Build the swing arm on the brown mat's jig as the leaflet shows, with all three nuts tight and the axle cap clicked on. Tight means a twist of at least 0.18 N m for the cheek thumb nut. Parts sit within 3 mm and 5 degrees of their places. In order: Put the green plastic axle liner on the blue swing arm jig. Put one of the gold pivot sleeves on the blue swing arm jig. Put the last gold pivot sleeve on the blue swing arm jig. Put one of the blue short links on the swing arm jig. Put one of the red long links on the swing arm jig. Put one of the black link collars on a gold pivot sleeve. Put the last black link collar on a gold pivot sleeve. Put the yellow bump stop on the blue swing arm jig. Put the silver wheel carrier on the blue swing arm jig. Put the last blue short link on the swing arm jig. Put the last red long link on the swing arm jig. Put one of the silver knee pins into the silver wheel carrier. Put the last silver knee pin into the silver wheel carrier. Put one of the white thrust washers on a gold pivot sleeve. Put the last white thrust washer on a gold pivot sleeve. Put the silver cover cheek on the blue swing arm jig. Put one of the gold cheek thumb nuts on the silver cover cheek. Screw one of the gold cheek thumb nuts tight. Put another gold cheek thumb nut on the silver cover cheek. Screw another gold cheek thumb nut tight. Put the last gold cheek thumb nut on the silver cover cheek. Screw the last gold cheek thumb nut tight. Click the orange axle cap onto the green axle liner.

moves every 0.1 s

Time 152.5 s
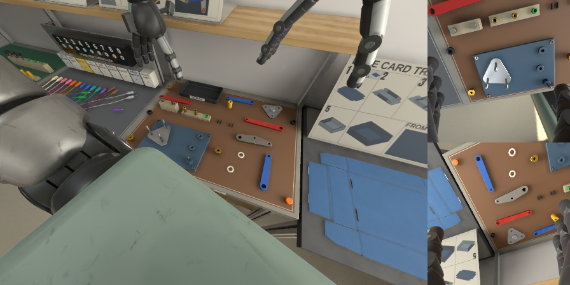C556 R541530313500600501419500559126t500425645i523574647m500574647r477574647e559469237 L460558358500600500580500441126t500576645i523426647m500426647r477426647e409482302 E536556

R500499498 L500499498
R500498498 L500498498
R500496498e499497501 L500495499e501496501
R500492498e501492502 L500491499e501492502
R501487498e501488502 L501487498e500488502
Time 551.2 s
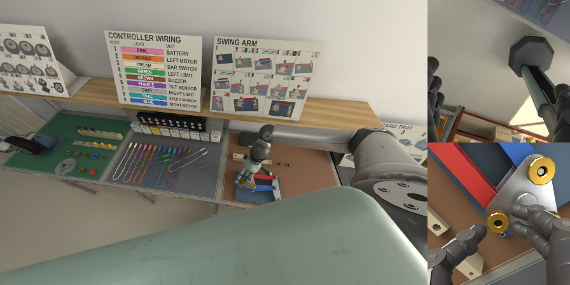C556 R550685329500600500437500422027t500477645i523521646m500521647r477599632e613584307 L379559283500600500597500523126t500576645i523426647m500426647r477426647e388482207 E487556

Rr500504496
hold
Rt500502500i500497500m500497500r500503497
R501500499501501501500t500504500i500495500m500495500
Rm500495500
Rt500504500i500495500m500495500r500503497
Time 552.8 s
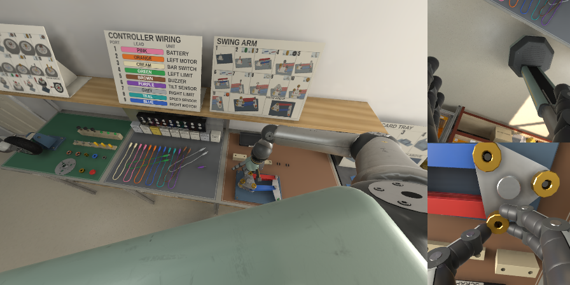C556 R551685330500600501400500501015t500483644i523510646m500516646r477592638e615586304 L379559283500600500597500523126t500576645i523426647m500426647r477426647e388482207 E487556

R504499499500552500500t500524488i500482491m500479491r500498501e502501497
R504499498500553500500r500498501
R504499498500552500500r500496502
R503499497500552500500r500495503
R503499497500552500500r500495503
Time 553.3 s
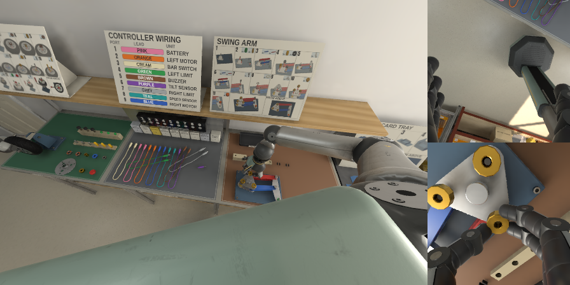C556 R553686329500600501446499584015t500483644i523510646m500516646r477586641e616588301 L379559283500600500597500523126t500576645i523426647m500426647r477426647e388482207 E487556

R502499496500552500500r500495503
R501499496500552500500
R501499496500553500500e500503498
R500499497500544500500
R500499498500524500500
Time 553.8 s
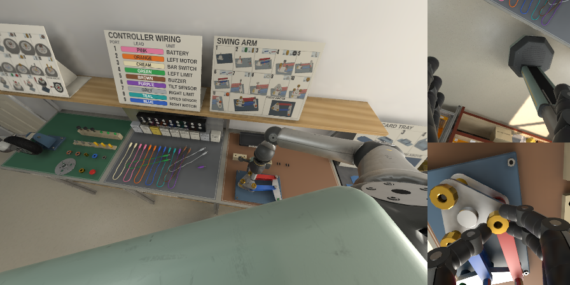C556 R553685327500600501530499595015t500483644i523509645m500516646r477582644e617590299 L379559283500600500597500523126t500576645i523426647m500426647r477426647e388482207 E487556

hold
R501499500500501500500
hold
Rt500515494i500489496m500487495
Rt500503499i500498499m500498499
R501499501500491500500t500499500i500501500m500501500
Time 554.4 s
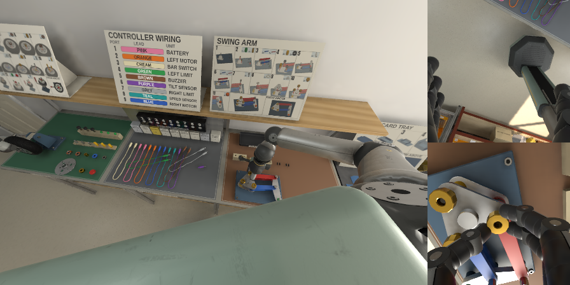C556 R553685327500600501533499594016t500482644i523510646m500516646r477582644e617590299 L379559283500600500597500523126t500576645i523426647m500426647r477426647e388482207 E487556

R501498502500471500500
R501497502500454500500t500500499i500501500m500501500
R500498502500448500500m500501500
R499499502500447500500t500498499i500503499m500504500
R498500502500447500500t500496500i500508499r500509494
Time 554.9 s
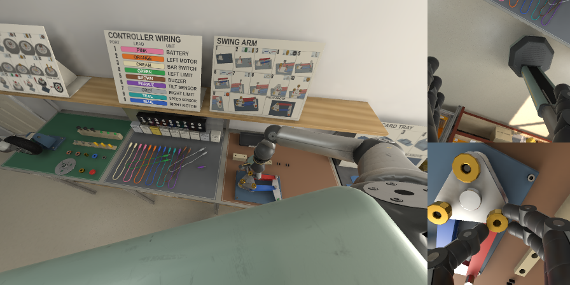C556 R553685329500600501456499590021t500479644i523513646m500518647r477582644e616588300 L379559283500600500597500523126t500576645i523426647m500426647r477426647e388482207 E487556

R498500502500447500500t500494501i500510500m500503500r500515490e496494508
R497499501500448500500t500497501i500507501r500516489
R497499500500448500500t500499501i500503501r500512491
R497500499499448500500t500501500r500507494
R496499500500447500500
